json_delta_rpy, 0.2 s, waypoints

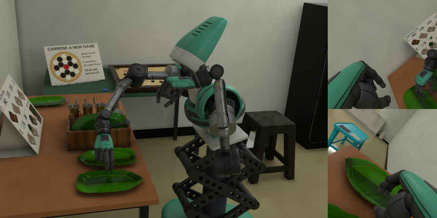R 561 227 37, 2 28 -96, 5 96 28, 26, tips 15 26 124, 24 67 125, 6 67 125, -10 40 66, -22 39 59. L 370 330 350, 47 -9 -88, -87 14 -48, 8, tips 15 -30 125, 15 -63 126, 7 -44 74, -10 -40 66, -21 -39 59. Base. Camera 702 1559 816, -25 -90 -36, -97 25 4

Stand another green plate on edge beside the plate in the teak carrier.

{"right": {"position": {"x": 0.2, "y": 0.1, "z": -10.5}, "rotation": {"roll": 0.0, "pitch": 0.0, "yaw": -0.4}, "thumb": {"thumb_x": 0.1, "thumb_y": 0.3, "thumb_z": 0.0}, "index": {"index_x": 0.0, "index_y": -0.5, "index_z": 0.0}, "middle": {"middle_x": 0.0, "middle_y": -0.5, "middle_z": 0.0}, "ring": {"ring_x": -0.1, "ring_y": -0.2, "ring_z": -0.8}, "little": {"little_x": 0.6, "little_y": -0.2, "little_z": -0.9}}, "left": {"position": {"x": -0.2, "y": -0.1, "z": 0.7}, "rotation": {"roll": -0.2, "pitch": -0.1, "yaw": 0.0}, "grip": 0.10, "thumb": {"thumb_x": 0.8, "thumb_y": 0.8, "thumb_z": -0.2}, "index": {"index_x": -0.4, "index_y": -0.6, "index_z": 0.1}, "middle": {"middle_x": -0.1, "middle_y": 0.0, "middle_z": 0.1}, "ring": {"ring_x": 0.0, "ring_y": 0.0, "ring_z": -0.3}, "little": {"little_x": -0.1, "little_y": -0.4, "little_z": -0.5}}, "base": {"forward": -0.1, "left": 0.3, "turn_left": 0.0}}
